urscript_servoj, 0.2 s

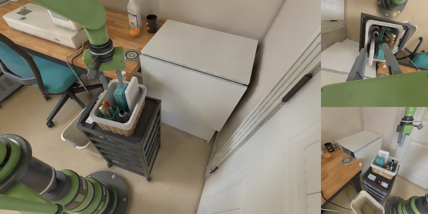R joints 21 27 109 -16 53 -66, 350 -144 252, -3 -2 -100, -53 85 0, 41. Camera 66 -450 679, 52 24 -82, 42 -91 0
servoj([0.3731, 0.4783, 1.8982, -0.2791, 0.9172, -1.1530])
rq_move(153)

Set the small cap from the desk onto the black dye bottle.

servoj([0.2393, 0.6109, 1.7678, -0.3113, 0.9132, -1.3691])
